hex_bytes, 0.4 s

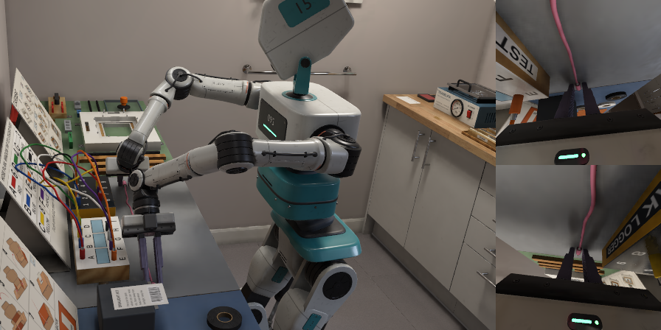R -327 822 1703, -18 70 69, -96 1 -27, 20. L -151 822 1162, 22 71 -67, 95 0 31, 20. Base. Camera 840, 4 39 92, 100 -10 0

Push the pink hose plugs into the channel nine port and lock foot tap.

81A7FC81C7FA7F480AFFF8137FD8207FB7F9803FFF800800800
